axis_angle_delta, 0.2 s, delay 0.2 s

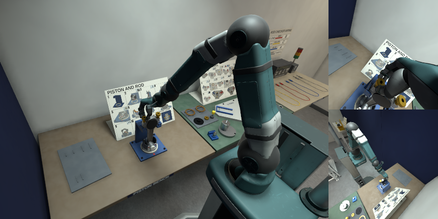R 186 -481 250, 13 0 -99, 4 -100 0, 17, tips 14 31 124, 25 62 125, 7 63 124. Base. Camera 532 138 856, -47 -64 -61, -84 53 10

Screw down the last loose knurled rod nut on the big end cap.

position: -0.1 0.0 0.1; rotation: 0.18 -0.59 -0.79 0.4; gripper: 2.2; thumb: 0.0 -0.4 0.0; index: 0.0 0.4 0.0; middle: 0.0 0.3 0.0
base: 0.0 0.0 0.0
